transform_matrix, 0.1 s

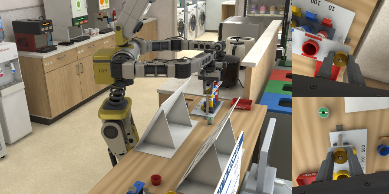R 499 22 160, 0 0 -100, -97 23 0, 27. L 579 231 160, 0 0 -100, 25 97 0, 27. Base. Camera 334 -1671 804, -10 92 -37, 99 10 -4
right matrix: -0.228 -0.974 -0.001 0.499 -0.974 0.228 -0.001 0.022 0.001 0.001 -1.000 0.160; gripper: 0.027
left matrix: -0.968 0.250 0.001 0.579 0.250 0.968 -0.001 0.231 -0.001 0.000 -1.000 0.160; gripper: 0.027
base: 0.000 0.000 0.000

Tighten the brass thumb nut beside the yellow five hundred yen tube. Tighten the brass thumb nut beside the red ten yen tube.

right matrix: -0.235 -0.972 -0.001 0.499 -0.972 0.235 -0.001 0.022 0.001 0.001 -1.000 0.160; gripper: 0.000
left matrix: -0.966 0.257 0.001 0.579 0.257 0.966 -0.001 0.231 -0.002 0.000 -1.000 0.160; gripper: 0.000
